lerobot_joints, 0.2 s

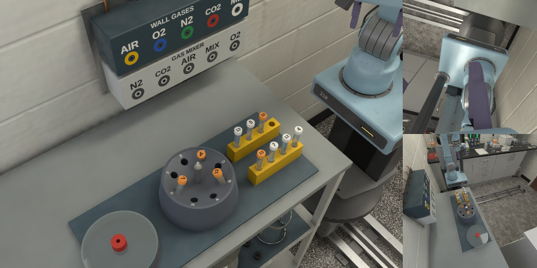R joints -14 -10 -3 104 -23 98 134, 359 81 422, 4 13 -99, 46 -88 -10, 72. Torso joints 530. Base. Camera 1033 479 966, -35 -50 -79, -82 58 -1
{"j1.pos": -14.0, "j2.pos": -9.6, "j3.pos": -2.6, "j4.pos": 103.9, "j5.pos": -23.3, "j6.pos": 98.2, "j7.pos": 133.8, "grip.pos": 100, "t1.pos": 529.7, "forward.pos": 0.0, "left.pos": 0.0, "turn_left.pos": 0.0}

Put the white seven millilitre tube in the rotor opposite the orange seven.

{"j1.pos": -14.0, "j2.pos": -9.6, "j3.pos": -2.6, "j4.pos": 103.9, "j5.pos": -23.3, "j6.pos": 98.2, "j7.pos": 133.8, "grip.pos": 44, "t1.pos": 529.7, "forward.pos": 0.0, "left.pos": 0.0, "turn_left.pos": 0.0}
